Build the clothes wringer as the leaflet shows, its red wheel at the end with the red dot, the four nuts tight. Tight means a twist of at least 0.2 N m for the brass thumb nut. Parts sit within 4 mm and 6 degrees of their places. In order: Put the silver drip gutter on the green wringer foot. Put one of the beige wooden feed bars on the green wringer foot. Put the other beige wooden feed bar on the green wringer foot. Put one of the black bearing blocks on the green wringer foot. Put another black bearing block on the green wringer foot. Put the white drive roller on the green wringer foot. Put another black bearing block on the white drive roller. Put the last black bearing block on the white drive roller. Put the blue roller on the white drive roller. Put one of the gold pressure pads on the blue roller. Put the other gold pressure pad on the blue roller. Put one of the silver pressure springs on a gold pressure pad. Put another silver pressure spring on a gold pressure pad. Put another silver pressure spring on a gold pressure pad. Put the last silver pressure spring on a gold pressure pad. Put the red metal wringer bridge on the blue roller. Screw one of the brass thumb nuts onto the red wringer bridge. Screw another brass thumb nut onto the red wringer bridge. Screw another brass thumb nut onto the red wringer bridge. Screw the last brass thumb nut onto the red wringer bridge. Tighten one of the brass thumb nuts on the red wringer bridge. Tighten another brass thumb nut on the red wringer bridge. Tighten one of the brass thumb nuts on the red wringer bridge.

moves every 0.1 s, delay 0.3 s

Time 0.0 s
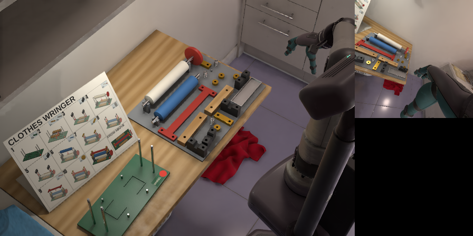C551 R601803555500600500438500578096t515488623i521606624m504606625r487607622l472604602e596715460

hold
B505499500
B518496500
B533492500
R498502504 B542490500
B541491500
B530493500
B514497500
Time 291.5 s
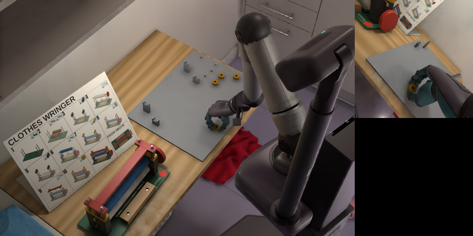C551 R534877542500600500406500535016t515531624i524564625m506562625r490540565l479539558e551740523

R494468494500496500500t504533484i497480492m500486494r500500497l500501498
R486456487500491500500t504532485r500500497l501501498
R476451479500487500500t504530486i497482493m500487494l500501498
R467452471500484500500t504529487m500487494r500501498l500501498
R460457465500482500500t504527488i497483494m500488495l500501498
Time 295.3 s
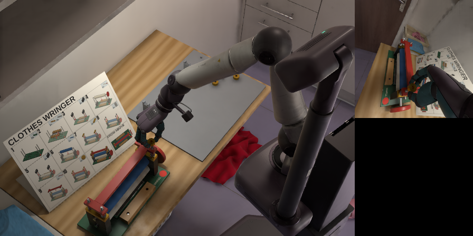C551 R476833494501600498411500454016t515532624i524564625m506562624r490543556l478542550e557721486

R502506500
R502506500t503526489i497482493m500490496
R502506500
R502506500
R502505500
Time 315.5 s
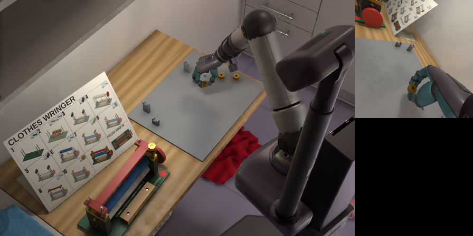C551 R522861583500600500400500496017t514531624i524562625m506563625r490541557l479541552e556744532

R460474441500490500500t503519494i498489497r500501499
R460474442500490500500
R461474442500490500500t503520493i497488496m500491496
R460475442500491501500
R461475442499491501500t503518494i497489496m499492497
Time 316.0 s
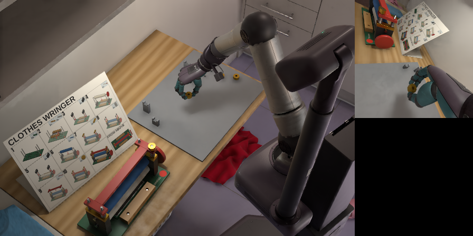C551 R508852562500600500401500484017t515531624i524562625m506563625r490543556l478542551e553734516

R461475442499491501500
R461474442499490500500
R461474442500490500500
R461474442500491500500
R461475443500492500500
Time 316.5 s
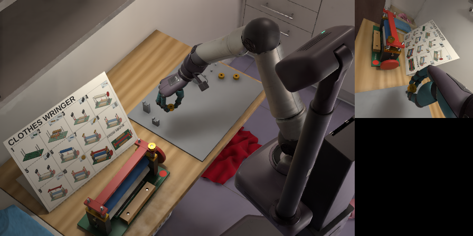C551 R491842539500600500404500471017t515531624i524562626m505563625r490543556l478542551e553727502

R463476445500492501500
R466480449500493501500
R471484455500494501500
R476491464500496500500
R483498474500497500500
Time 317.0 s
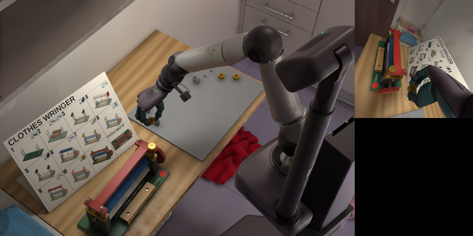C551 R473832513500600500409500459016t515531624i524562626m505563625r490543556l478542551e552723491

R489503483
R495506491
R499505496
R501504499e499502505
hold
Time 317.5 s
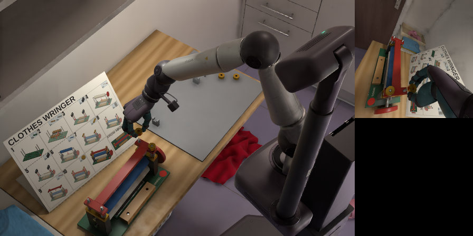C551 R465830501500600500411500454016t515531624i524562626m505563625r490543556l478542551e550724486

R502501500
hold
R501500499
hold
R501500500
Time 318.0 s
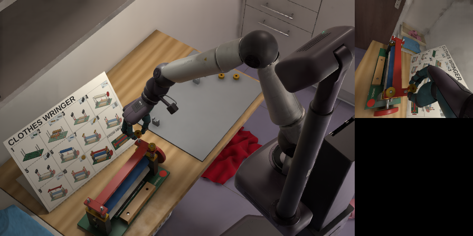C551 R464832501500600500411500454016t515531624i524562626m505563625r490543556l478542551e549724487

hold
hold
Rt501518494m501492497
hold
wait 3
R503499500
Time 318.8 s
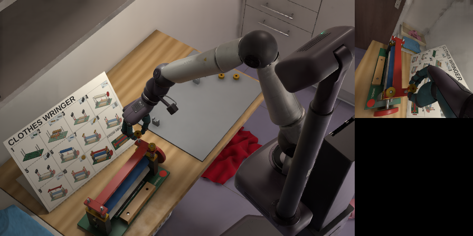C551 R464832501500600500411500454017t514531624i524562626m506563625r490543556l478542551e549725487

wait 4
R501500500
R502502500t503518494
R502504500499500500500
R502505501
R502506501
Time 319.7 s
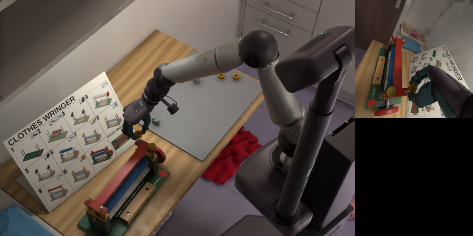C551 R465832501500600500411500454017t514531624i524562626m506563625r490543556l478542551e549724487

R502506500499500500500
R502506500
R501506500
R501506500
R501506500
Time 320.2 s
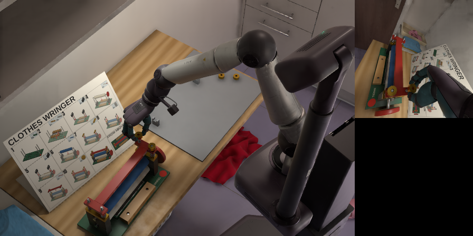C551 R465834501500600499411500454017t515531624i524562626m506563625r490543556l478542551e548725488

R502506500
R502506500
R502505500
hold
hold
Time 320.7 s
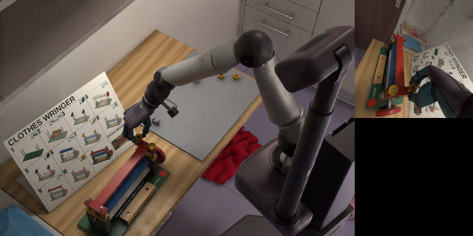C551 R465837501500600498411500454017t515531624i524562626m506563625r490543556l478542551e546726490

hold
Rt503518494
Rt503521493i498487495m500490496
Rt502517495i498490497m500492497
R501500500501500500500t501506499i499497499m500497499
R500502499502500500500t500499500i500501500m500501500
R496502497t500497500i500503500m500503500
R492502493t500497500i500503500m500504500
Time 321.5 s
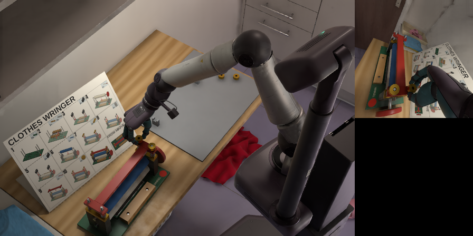C551 R465839501500600498411499454017t515531624i524562625m506563625r490543556l478542551e546727490

R495501483
R503500475t500501499m500501500
R520499481i500501500
R531498496t502508499
R522499516i500502500r500499502l500499501
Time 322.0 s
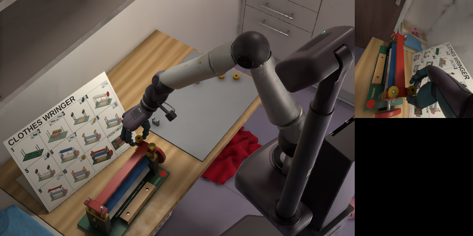C551 R463839500501600500411500454027t515524625i524566626m506567625r490543556l478542551e545727489

R503499529t500501500i500501500r500499504l500498504
R489500536t500499500l500499503
R483500541r500500503
R477501524m498491498l501500502
R472500503i498493499m499494499r500500502
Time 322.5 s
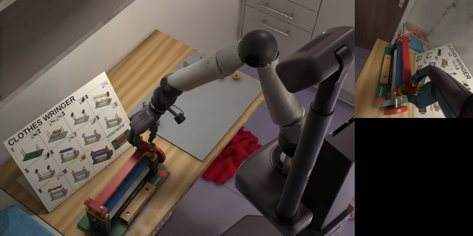C551 R469839498500600500412500453026t515528624i524568626m508571626r490542558l478541552e548725489

R483499481i498492498m500499500r500499501
R499499470i500498499m500501500r500499503l500500502e504495492
R512499467r500499503l500499502
R518499467r500500502l500499503
R527499477t508503500r500500502
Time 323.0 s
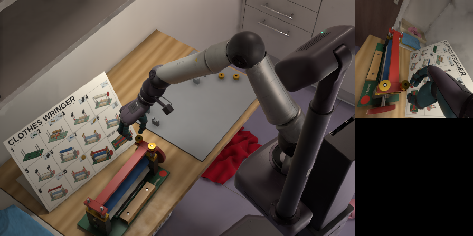C551 R460839505501600500411500454024t515527624i523567625m506566625r490541562l479540556e542729491

R533499493t510508500
R522499515
R503499529t500501500
R490500536
R484500541
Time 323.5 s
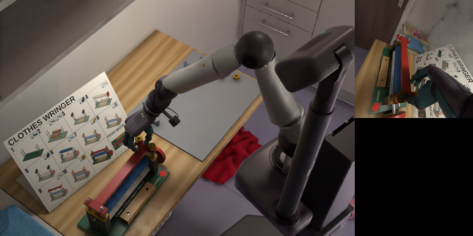C551 R467839495500600500411500454026t516526624i524567625m506567625r490541565l478539559e548725488

R477501525t499499500m499491498
R472500504m500494499
R483500483i498492499m500499500
R499499471i499498500m500501500
R512499466i500500501
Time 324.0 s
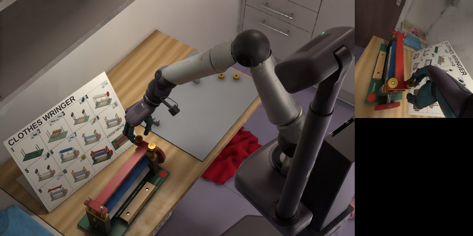C551 R465839506500600500411500454029t516527624i525573626m506568625r490541565l478539559e544728492

R517498466i500501500
R527499477t506504500i500501500
R533499494t508509500
R522500516e512496509
R503499529t500501500r500500501
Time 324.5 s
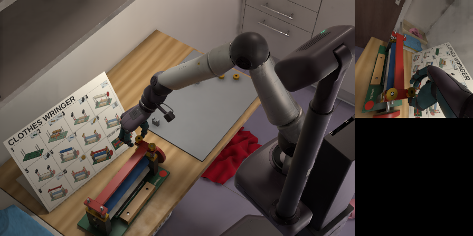C551 R463839498500600500411501454033t509519624i524567626m506567625r490541565l478539559e544727488

R489500536
R484500541
R477500525m499491498
R472500503t500499500i498493499
R483499482i499492499m500499500
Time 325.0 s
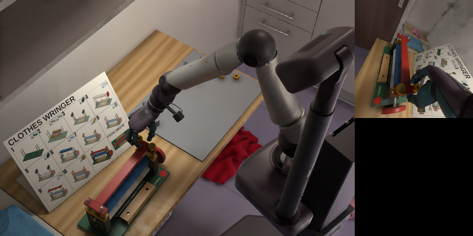C551 R468839500500600500412500453029t516527624i524567625m507575627r490541566l478539559e547726490

R499499471i500498500
R512499467m500501500
R517499467i500501500
R527499477t506504500
R533499494t508509500
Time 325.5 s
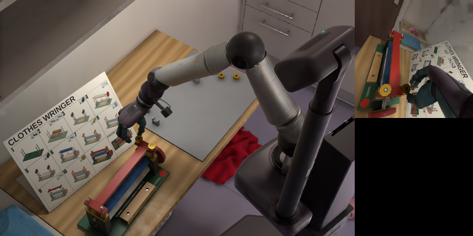C551 R460839503501600500411501454025t514526624i524566625m506566625r490541566l478539559e542729490

R522499515
R503499529t500501500
R490500536
R484500540
R477500525m498491498e483512512
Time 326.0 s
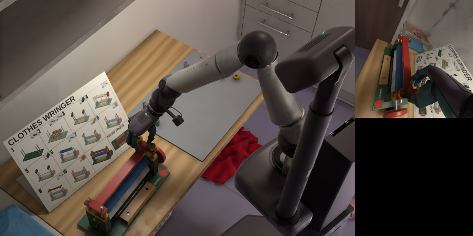C551 R469839497500600500411500454024t516528625i524567625m506567625r490541566l478539559e549725488

R472500504i498493499m499494499
R482500482i499492499m500499500
R499499471i500498500
R512499466
R517498467t501500500i500501500m500501500
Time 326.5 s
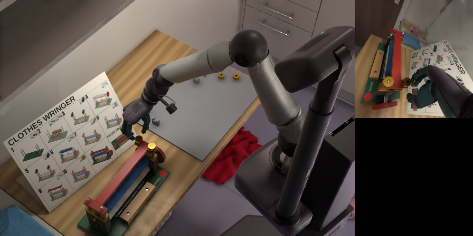C551 R464839507500600500411500454026t515527625i524570626m506567625r490541566l478539559e543729492

R527499477t507503500
R533499494t509508499
R522500515
R503499529t500501500
R490500536
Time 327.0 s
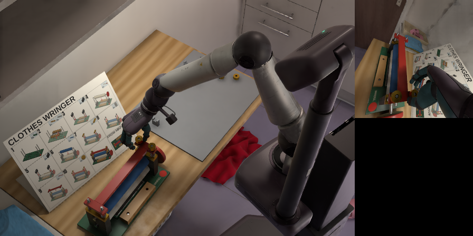C551 R465839496500600500411500454029t513522625i524567625m506567625r490541566l478539559e546726488

R484500541
R477500524m499491498
R472500503i498492499
R483499482i499492499m500499500
R499499471i500498500
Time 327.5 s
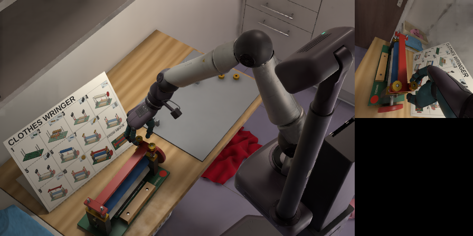C551 R467839502500600499412500453031t516527625i525571626m507574627r490541566l478539559e546727491

R512499467
R517499466t501500500i500501500m500501500
R527499477t506503500e519489496
R533499494t508508499
R522499516
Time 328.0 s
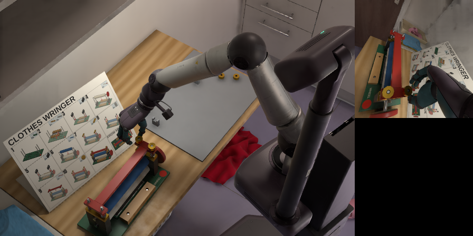C551 R461839501500600500411501454028t509523625i524566626m506567625r490541566l478539559e543728489

R503499529t500501500
R489500536
R485500541m499495499
R485500528m498491498
R485500512m499494499
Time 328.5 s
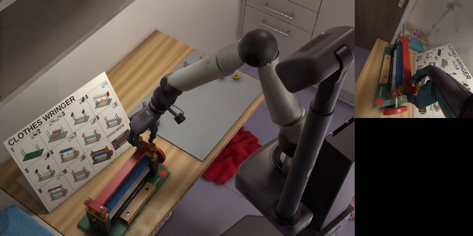C551 R469839498500600500412500453027t516527624i524567625m507572626r490541566l478539559e549725489

R488500499i498490498m500499500
Ri499497499m501501500
hold
Ri500501501
hold
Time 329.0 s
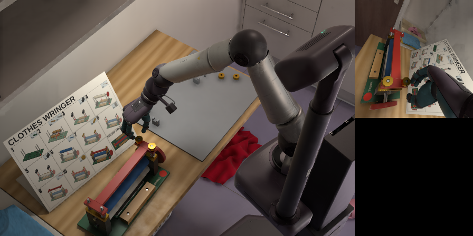C551 R463839507501600500411500454025t515526625i524567625m506566625r490541566l478539559e543729492

Ri501501500
R497499497
R490499494
R491499487
R502499480
R513499473
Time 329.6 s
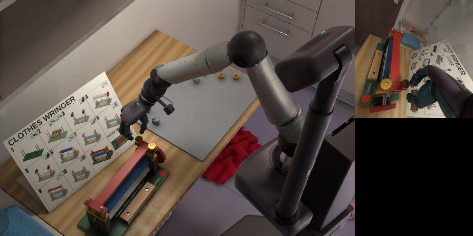C551 R462839506500600500411500454026t515526625i524567625m507567625r490541566l478539559e543729492

R517499467
R523499471
R533499484t510505500
R529499504t509509499
R512499523t502503499
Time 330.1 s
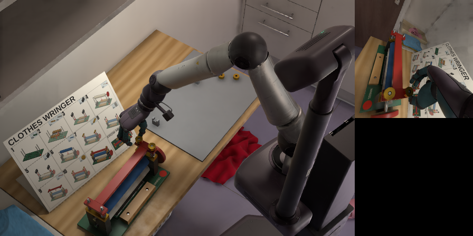C551 R462839500500600501411500454030t507522624i524567625m507567625r490541566l478539559e544727489

R495500533e492507515
R486500540t499499500m499498500
R480500535t499499500m498493499
R473500514m498491498
R477500492i497491499m500498499
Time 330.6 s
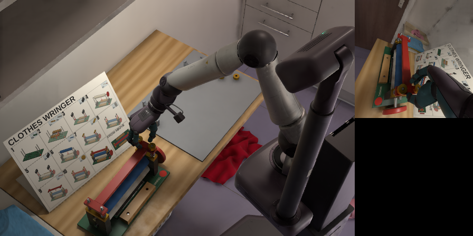C551 R469839498500600500412500453026t517528624i524567625m508571626r490541566l478539559e548725489

R492499475i499496500
R507499468i500499500
R514498466500500501500m500501500
R521499471i500501500
R532499484t508506500
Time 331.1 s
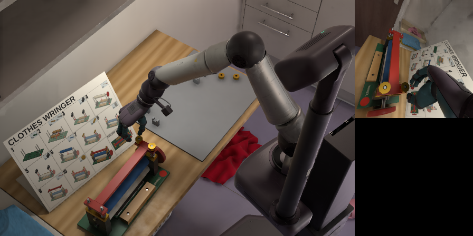C551 R460840504501600500411501454025t516527624i523567625m506566625r490541566l478539559e542729491

R529499505t506509500
R513499523t501503500
R495500533t500499500
R486500540
R480500535m499493499
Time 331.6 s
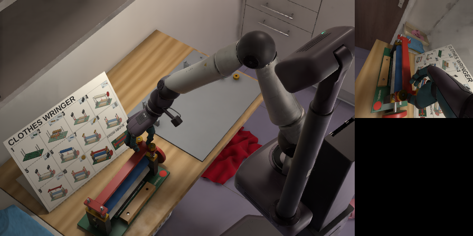C551 R468839496500600500411500454024t515528624i524567625m506567625r490541566l478539559e549725488

R473500515m499491498
R476500492i498491499m500497500
R491499474m500501500
R507499467i500499499e509493491
R514498465i500501500
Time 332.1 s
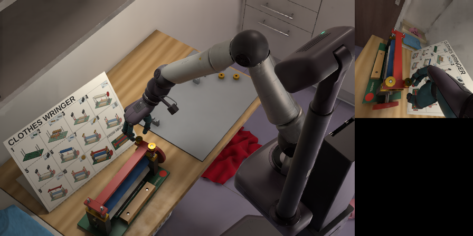C551 R463839507500600500411500454026t516527624i524570626m506567625r490541566l478539559e544728492

R522499471
R532499485t508506500
R529499504t508510499
R512499524t502502500
R495500533t500499500
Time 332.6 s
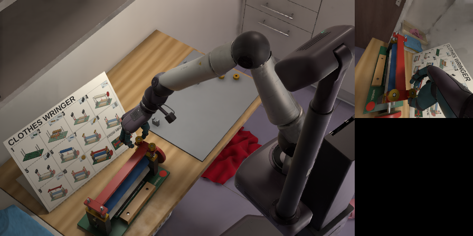C551 R464839497500600500411500454033t510519625i523567625m506568625r490541566l478539559e545727488

R486500540
R484500537m498495499
R485500518m498491498
R490499499i498491498m499497499
R498499483i499493498
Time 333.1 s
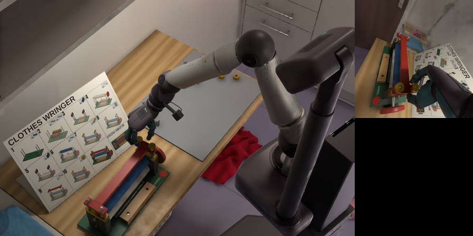C551 R467839502500600499412500453030t516527624i524570626m508575627r490541566l478539559e547726490

R504499480i500499500m501501501
R506499484m501501501
R506499491
R504499496
hold
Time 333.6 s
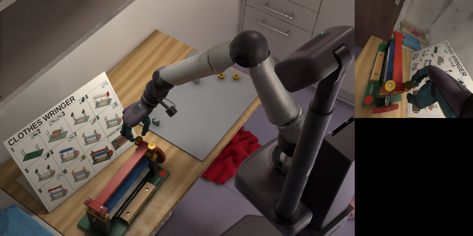C551 R464839503500600500411500454025t515526624i523567625m506567625r490541566l478539559e544728491

hold
hold
Rt500497500i500503500m500502500
hold
hold
hold
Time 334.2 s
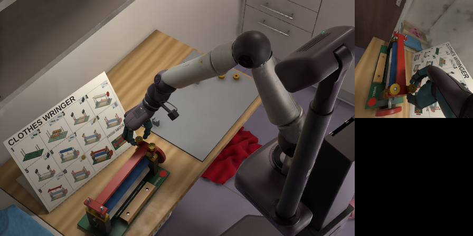C551 R465839501500600500411500454026t515526624i523567625m507567626r490541566l478539559e545727490

R502492501
R503480502
R509471511500502500500
R520470526500504500500
R530479541500506500500
R538492552500507500500
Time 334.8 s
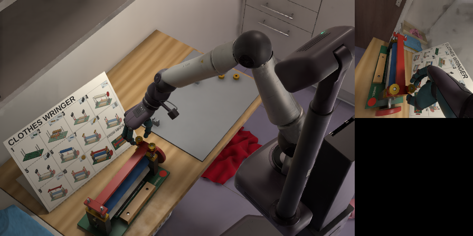C551 R465837501500600500411500454031t515524624i523570625m507569626r490541566l478539559e546726489

R541505557500508500500
R543514558500508500500e507502523
R543519558500508500500
R543521558500509500500
R543521558500509500500
